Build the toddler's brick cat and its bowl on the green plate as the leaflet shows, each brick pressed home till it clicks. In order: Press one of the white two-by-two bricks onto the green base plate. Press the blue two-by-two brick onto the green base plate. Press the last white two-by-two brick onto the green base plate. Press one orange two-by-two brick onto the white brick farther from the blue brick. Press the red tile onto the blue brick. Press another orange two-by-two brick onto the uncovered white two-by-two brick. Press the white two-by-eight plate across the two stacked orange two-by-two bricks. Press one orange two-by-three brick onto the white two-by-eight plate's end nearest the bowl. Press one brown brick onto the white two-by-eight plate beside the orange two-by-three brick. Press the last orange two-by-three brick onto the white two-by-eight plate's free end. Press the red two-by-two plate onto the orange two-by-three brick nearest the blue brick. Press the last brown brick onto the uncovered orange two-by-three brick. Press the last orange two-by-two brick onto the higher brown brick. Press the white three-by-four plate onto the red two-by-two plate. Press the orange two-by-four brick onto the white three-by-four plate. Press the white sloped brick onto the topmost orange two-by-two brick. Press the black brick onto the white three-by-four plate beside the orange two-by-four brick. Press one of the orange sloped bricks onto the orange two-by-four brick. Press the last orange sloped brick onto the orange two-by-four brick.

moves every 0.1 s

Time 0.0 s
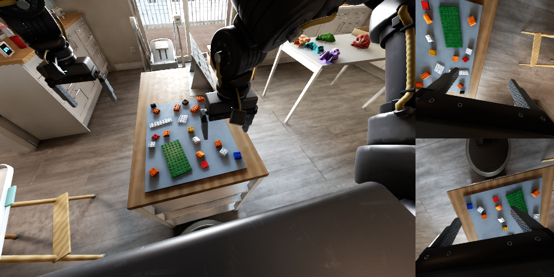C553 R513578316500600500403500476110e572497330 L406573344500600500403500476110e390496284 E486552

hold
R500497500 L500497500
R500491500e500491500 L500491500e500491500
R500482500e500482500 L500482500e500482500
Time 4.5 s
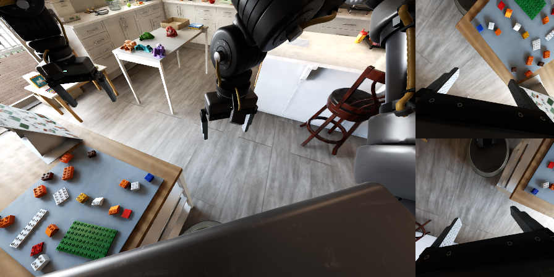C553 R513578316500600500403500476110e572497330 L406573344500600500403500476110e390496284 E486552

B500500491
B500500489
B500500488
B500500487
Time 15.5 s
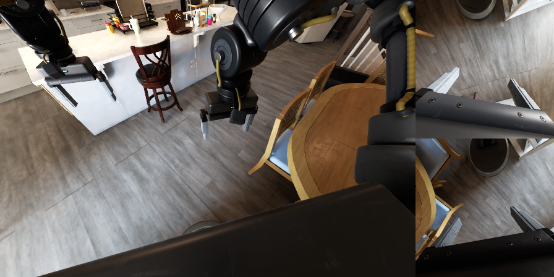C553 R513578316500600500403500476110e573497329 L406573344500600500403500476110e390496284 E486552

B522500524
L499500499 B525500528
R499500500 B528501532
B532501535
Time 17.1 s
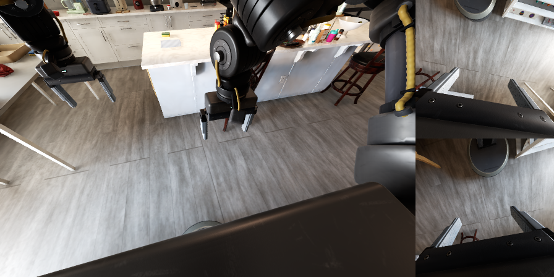C553 R512578316500600500403500476110e575497325 L405573344500600500403500476110e392496283 E486552

B565504569
B566505570
B569505574
L498501500 B569505572
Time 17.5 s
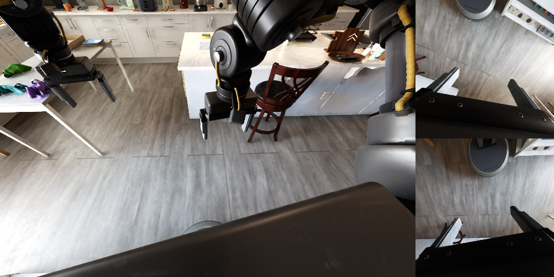C553 R512578316500600500403500476110e575497325 L405573344500600500403500476110e392496283 E486552

B570505573
B572506577
B573506576
B575506578
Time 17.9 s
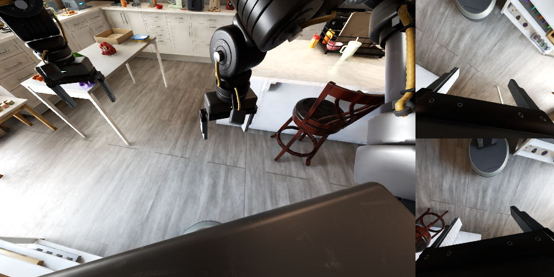C553 R512578316500600500403500476110e576497324 L405573344500600500403500476110e392496283 E486552

B575506578
B575506579
B575506579
B577506581
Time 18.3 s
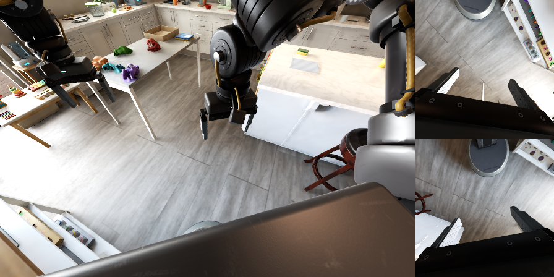C553 R512578316500600500403500476110e576497324 L405573344500600500403500476110e392496283 E486552

B576506580
B576506581
R498500500 B575506580
B576507580
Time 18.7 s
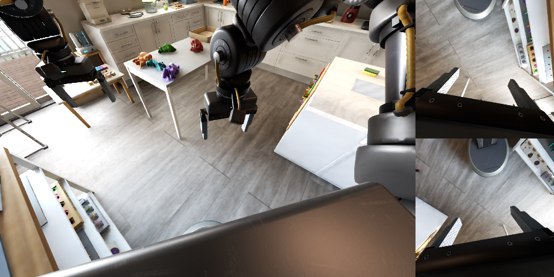C553 R512578316500600500403500476110e576497324 L405573344500600500403500476110e392496283 E486552

B576507580
B574506576
B574506576
B574506576
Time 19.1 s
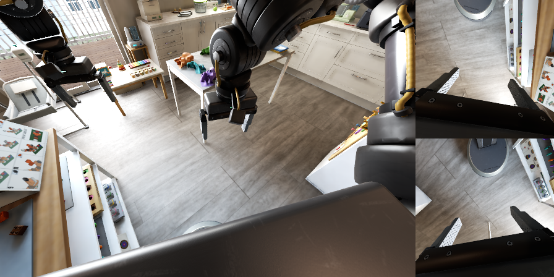C553 R512578316500600500403500476110e576497324 L405573344500600500403500476110e392496283 E486552

B572506575
B571505572
B569505569
B567505567
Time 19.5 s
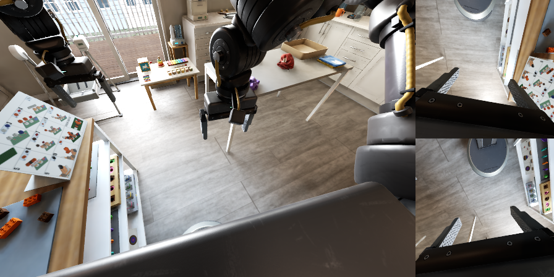C553 R512578316500600500403500476110e576497324 L405573344500600500403500476110e392496282 E486552

B565505566
B564504564
B562504561
B559504559
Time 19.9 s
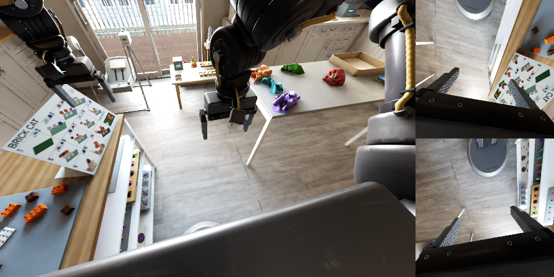C553 R512578316500600500403500476110e575497325 L405573344500600500403500476110e392496283 E486552

B558503559
B555503554
B554503553
B550502550
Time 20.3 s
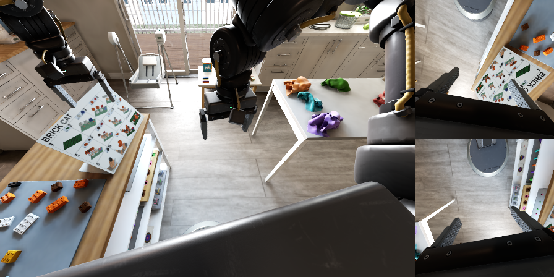C553 R512578316500600500403500476110e575497326 L405573344500600500403500476110e391496283 E486552

L501499499 B548502547
L501499499 B546502546
B544502543
R500500499 B540501539
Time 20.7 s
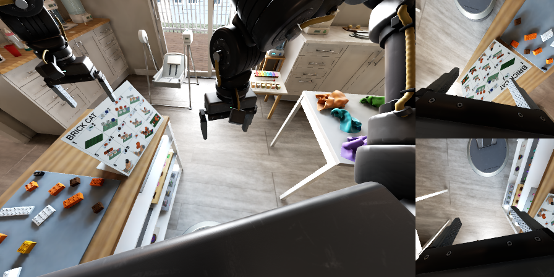C553 R512578316500600500403500476110e574497327 L405573344500600500403500476110e391496283 E486552

B536501535
B534501534
B531501531
R501499499 L501499499 B528500527
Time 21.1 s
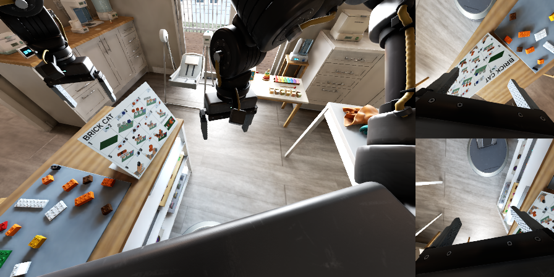C553 R512578316500600500403500476110e574497328 L405573344500600500403500476110e391496283 E486552

B524500523
B521500521
B518500519
R501499498 L501499499 B514500515
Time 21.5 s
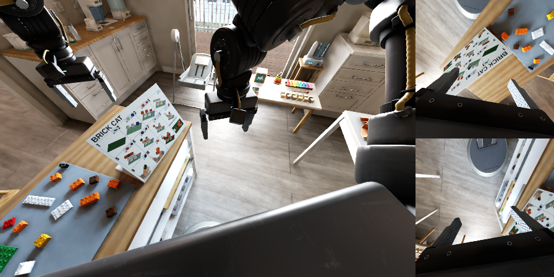C553 R513578316500600500403500476110e573497329 L406573344500600500403500476110e390496283 E486552

B511500514
B508500511
hold
hold
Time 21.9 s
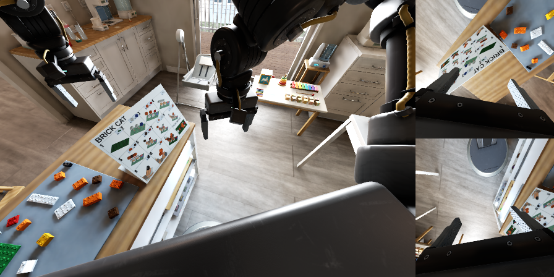C553 R513578316500600500403500476110e573497330 L406573344500600500403500476110e390496283 E486552

hold
hold
hold
hold
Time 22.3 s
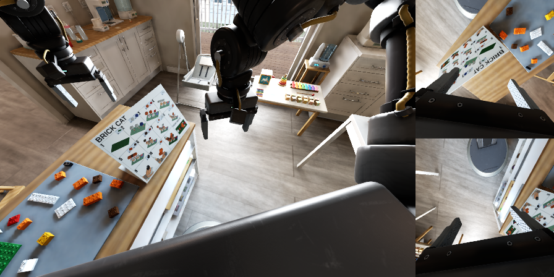C553 R513578316500600500403500476110e572497330 L406573344500600500403500476110e390496284 E486552

hold
hold
hold
hold
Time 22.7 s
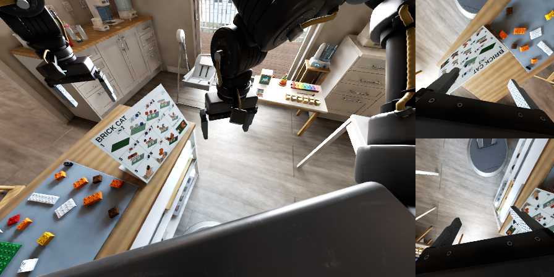C553 R513578316500600500403500476110e572497330 L406573344500600500403500476110e390496284 E486552

E511498
E533494
E564489
E596484
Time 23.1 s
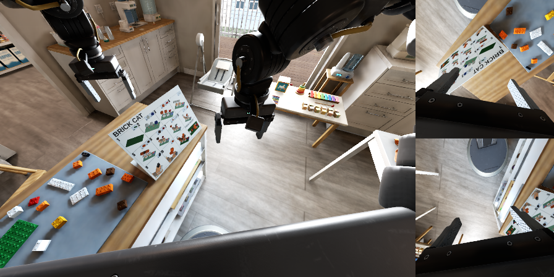C551 R526578312500600500400500492110e587498317 L425574358500600500400500492110e400496300 E496551

E624479
E645476
E656474
E658474
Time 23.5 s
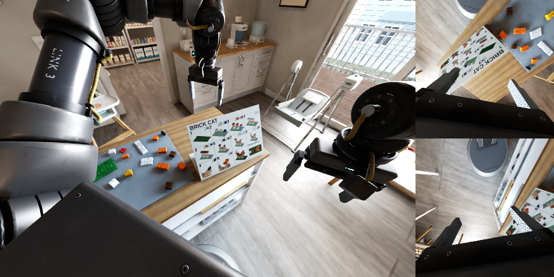C545 R567580282500600500413500550110e620500251 L510576377500600500413500550110e457498344 E530545

E650475
E631478
E605482
E572488
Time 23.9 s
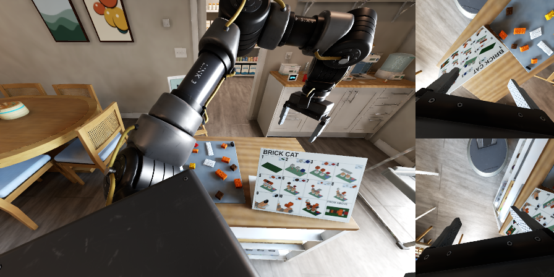C540 R585582238500600500452500588110e614501184 L585577349500600500452500588110e523500349 E562540

hold
hold
hold
hold
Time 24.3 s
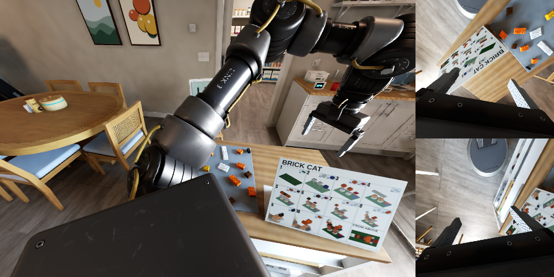C539 R585583230500600500461500592110e609502173 L596578340500600500461500592110e534501346 E567539

hold
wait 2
L494504501500500500460
L488509501500500500460
L479519503500500500460
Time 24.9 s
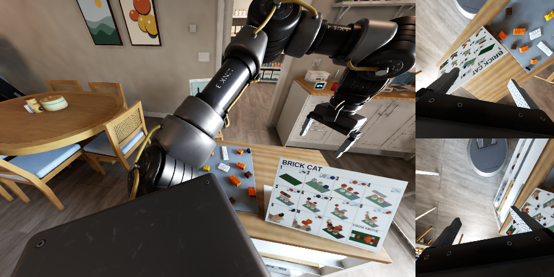C539 R585583230500600500461500592110e609502174 L594580340500600500461500592106e532501349 E567539

L472528505500500500460
L466535505500499500460
L463538505500499500466e476518530
L460539505e475519528
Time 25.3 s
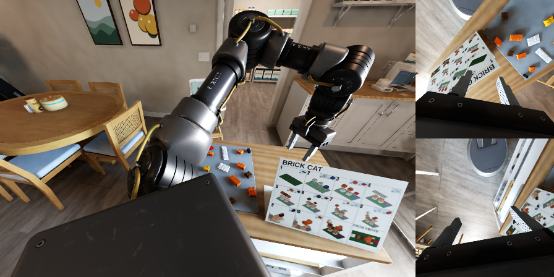C539 R585583230500600500461500592110e609502173 L581593342500600500460500592049e523508360 E567539

L459537505499499500500e474520527
L458536505
L458536506500499500500
L458535506500499500500
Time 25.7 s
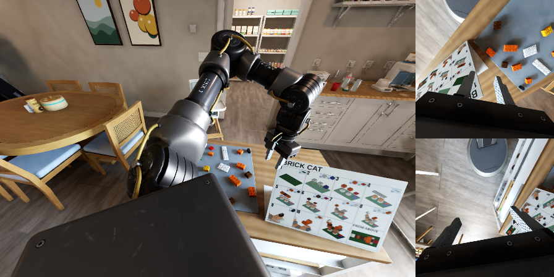C539 R585583230500600500461500592110e609502173 L563609345500600500459500591043e512517371 E567539

L457534506500499500500
L456533505500499500500
L455533505500499501500e469532519
L455531506500498501500
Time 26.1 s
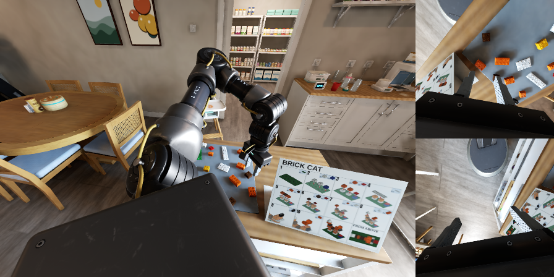C539 R585583230500600500461500592110e609502173 L545623347500600500458500591043e500529380 E567539

L454531507
L454530507500499500500
L453530506
L452529506500499500500
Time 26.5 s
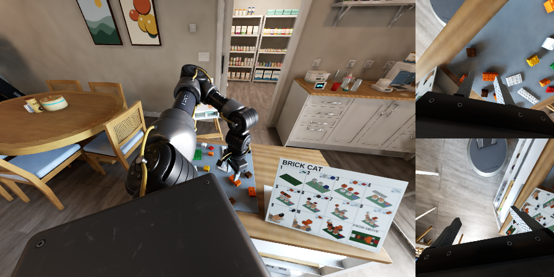C539 R585583230500600500461500592110e609502173 L525636350500600500456500590043e483542384 E567539

L451527506e445535502
L451525506500499500500e441535498
L450525506500498500500e437529490
L450524507
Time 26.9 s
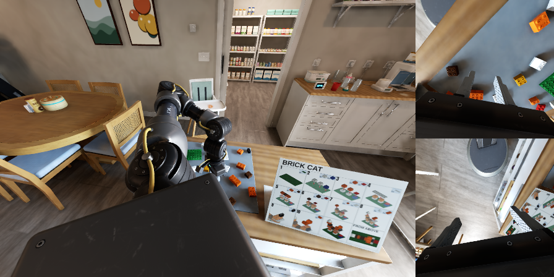C539 R585583230500600500461500592110e609502173 L505648352500600500454500589043e458555383 E567539

L450522506500499500500e438515481
L449519507500499500500e439505475
L448517508501498501500e441499472
L447515508e441498467
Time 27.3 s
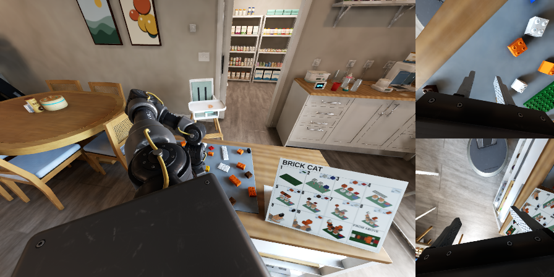C539 R585583230500600500461500592110e609502173 L483656355500600500452500588043e432559373 E567539

L448513507500499500500
L445510507500499500500
L446506506
L452501506500499500500e459495457
